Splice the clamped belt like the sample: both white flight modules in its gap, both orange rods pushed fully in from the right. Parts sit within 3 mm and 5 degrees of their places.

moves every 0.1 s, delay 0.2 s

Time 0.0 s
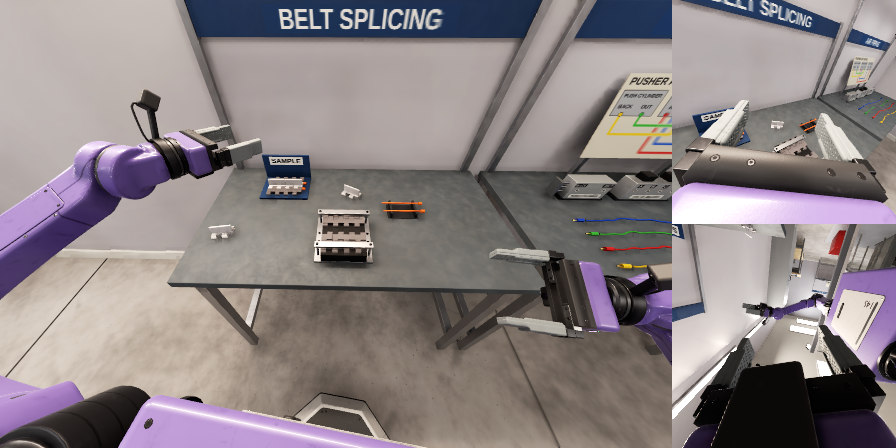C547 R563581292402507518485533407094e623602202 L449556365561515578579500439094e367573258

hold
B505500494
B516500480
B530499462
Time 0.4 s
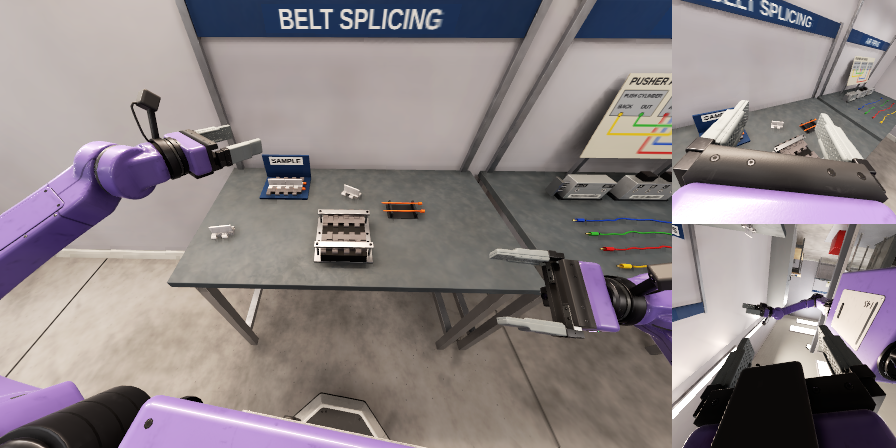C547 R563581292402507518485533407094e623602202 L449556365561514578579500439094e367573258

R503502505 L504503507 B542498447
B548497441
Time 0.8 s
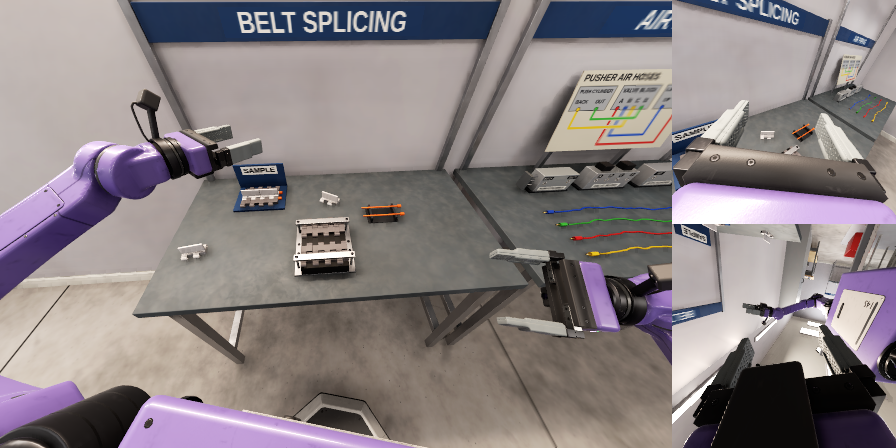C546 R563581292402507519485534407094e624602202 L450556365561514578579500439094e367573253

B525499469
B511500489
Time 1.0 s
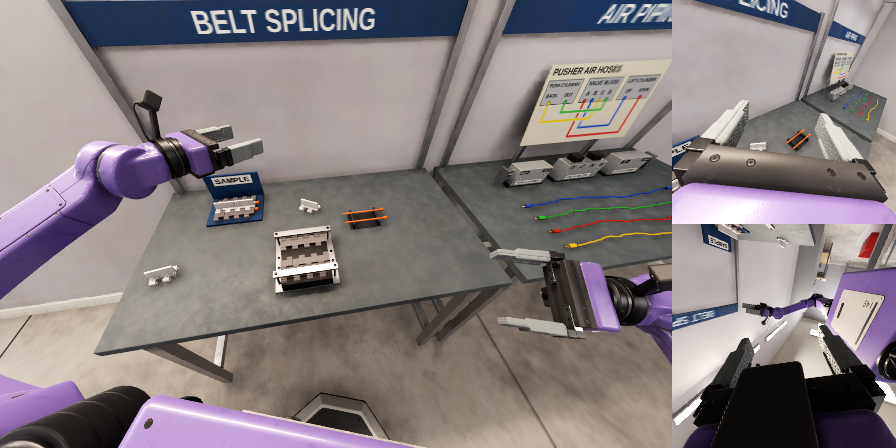C547 R563582291402507519485533407094e623602200 L450557365561515578579499439094e366573253

R497498496 L496497494 B507500510
B514500528
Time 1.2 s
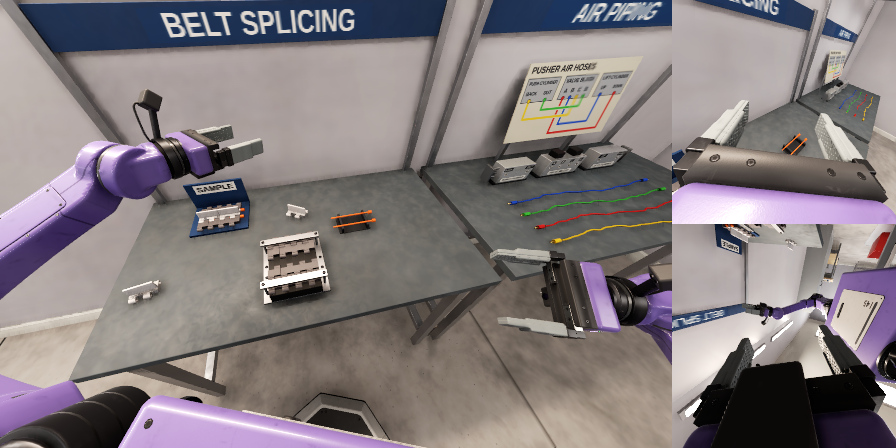C547 R563582292402507518485533407094e622602200 L450557365561515578579500439094e366573256

L497501500 B524501544
L499504507 B531501557
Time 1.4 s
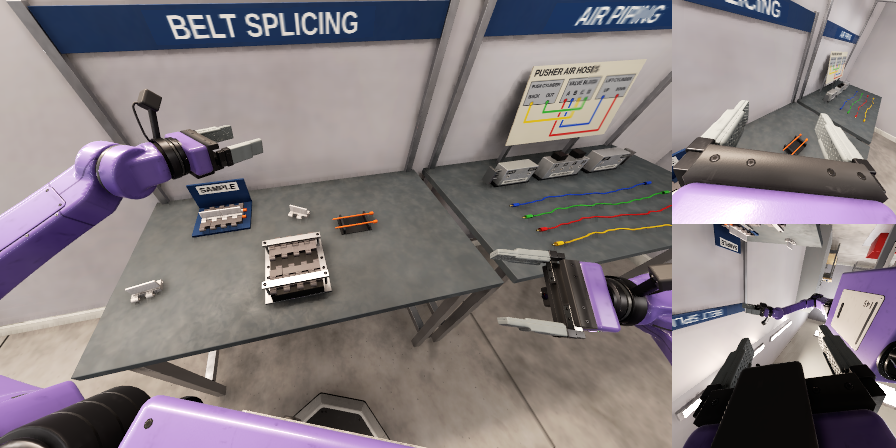C546 R563581292402507519485534407094e623603201 L450556365561514578579500439094e368573261

R500502507 B536502564
L498501501 B538502567
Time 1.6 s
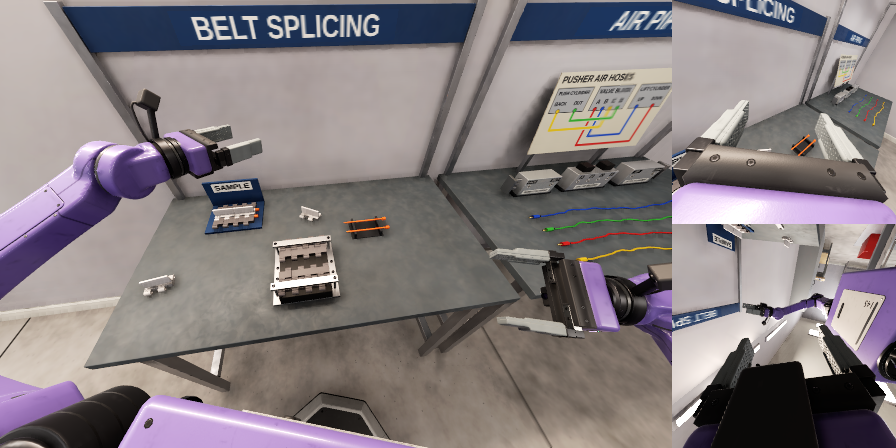C546 R563581292402507519485534407094e622603198 L449556365561514578579500439094e368573261

B536502565
B531502556
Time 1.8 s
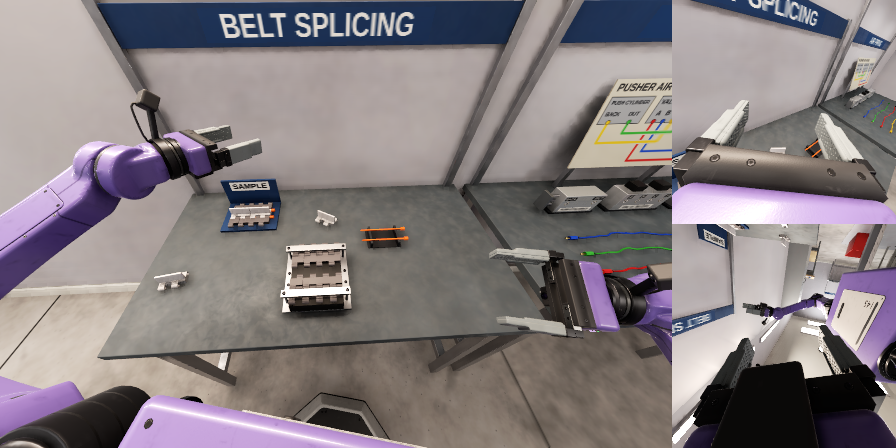C547 R563582292402507518485533407094e622602196 L449556365561515578579500439094e367573259

B525501544
B516501527
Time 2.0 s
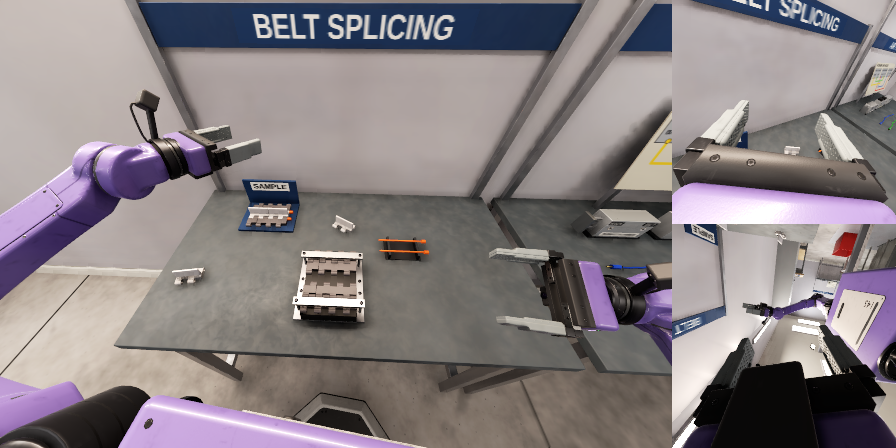C547 R563581292402507518485533407094e623602197 L449556365561515578579500439094e368573259

L502498498 B506500511
R501499496 L502497497
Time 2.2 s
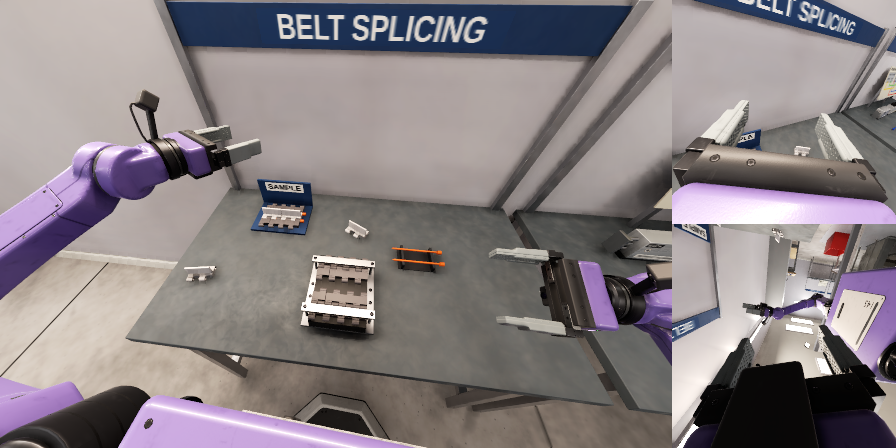C547 R563582292402507518485533407094e623602199 L449557365561515578579499439094e368573257

hold
L501499499
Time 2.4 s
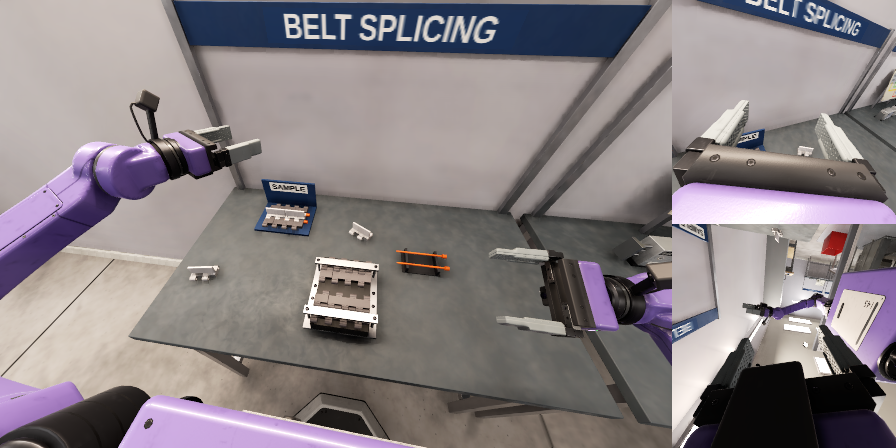C547 R563582292402507518485533407094e623602201 L449557365561515578579499438094e367573257

hold
hold
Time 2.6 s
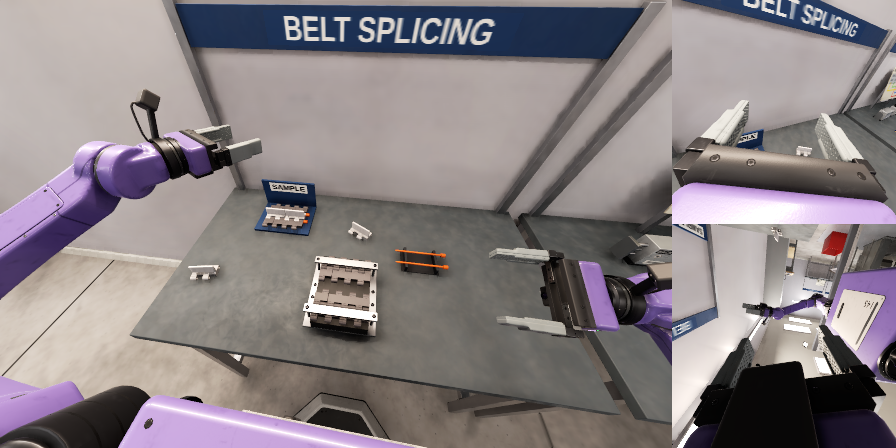C546 R563581292402507518485534407094e623602203 L449556365561514578579500439094e367573259

hold
hold
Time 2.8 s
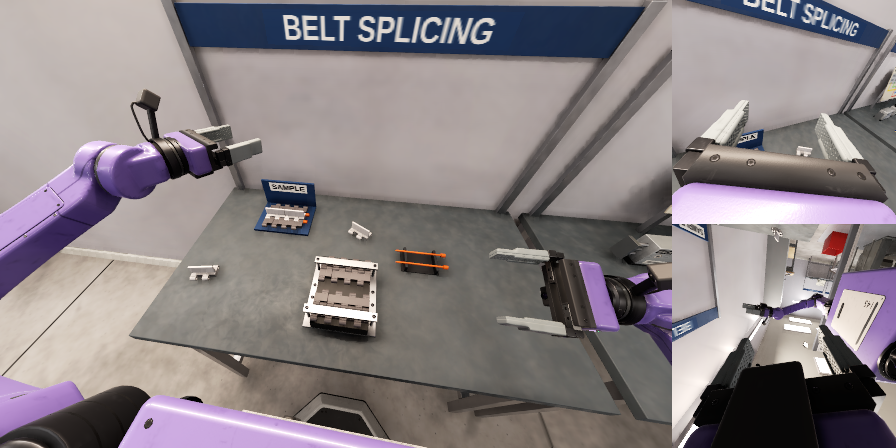C547 R563582292402507519485533407094e623602202 L449556365561515578579500439094e367573258

R499502503496501500500 L497505497498501504500
R496505509489502499495 L494513497496503508493
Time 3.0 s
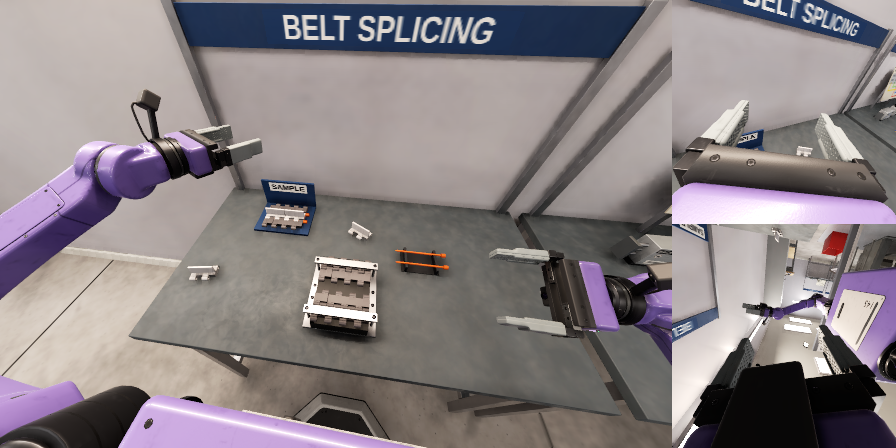C547 R563581292402507518485533407094e623602202 L449556365561515578579500439094e367573258

R492511518478504498500 L488524496493505514500
R489515526468506498496 L484532493491507518496
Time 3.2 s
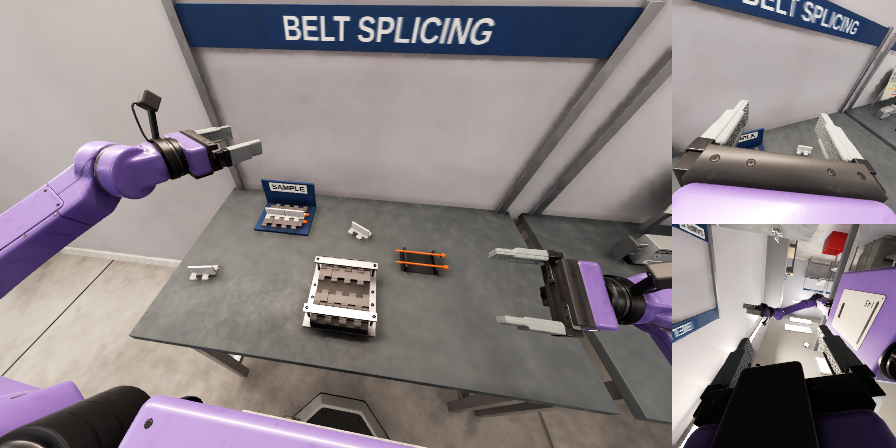C546 R563582293402507519484532406094e623602202 L449557365561516578579501438092e367573259

R486519533459509498500 L481537490489508521500
R484522537453512497496 L480539489488509523496
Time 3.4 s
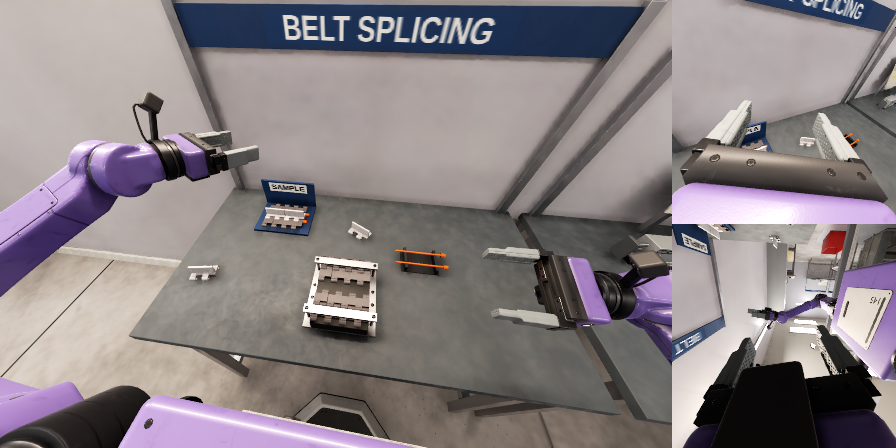C547 R562583295403511520483520404084e625600203 L447561364561524575577504436082e367573258

R483524540451514497500 L479540488487509524500
R483525541450516498496 L478540489487509524495
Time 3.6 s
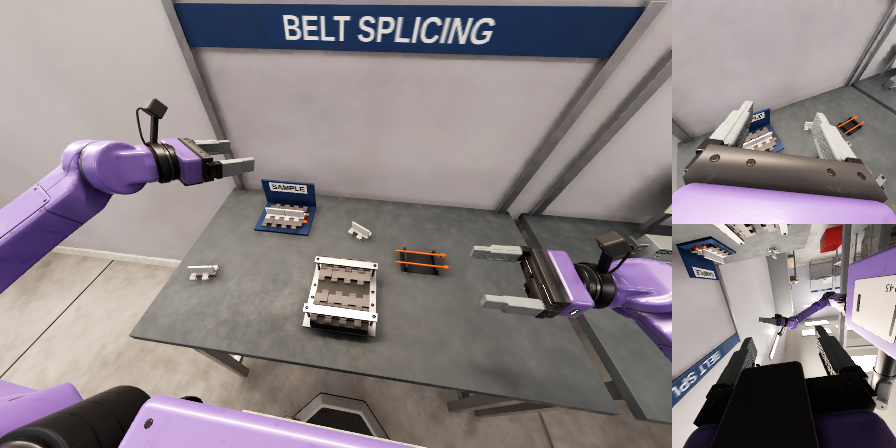C547 R559586301404516521479498402080e628594207 L444567363561535571573509433078e367574257

R483525541450519498500 L478540489487509524500
R483525541450521498495 L477540489487509524495
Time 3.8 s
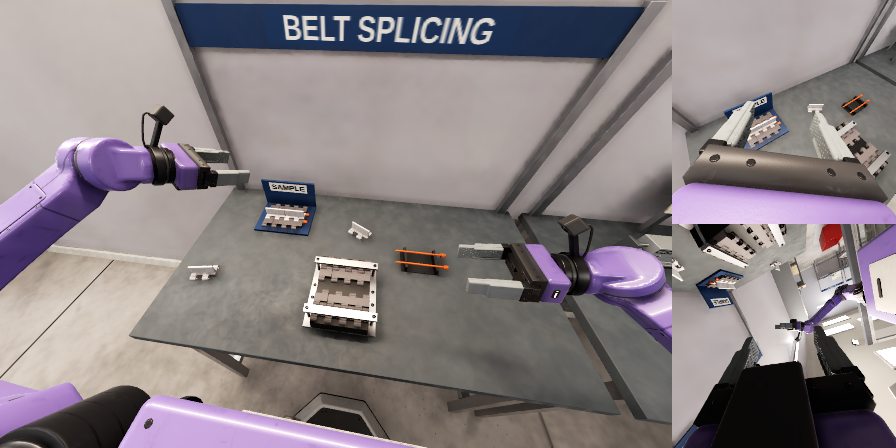C547 R557590307405524522472473408076e631586213 L441573361559548565568514428073e367574257

R483525541451523498500 L477539488487509524500
R484525542452525499496e490450551 L476539488487508524496
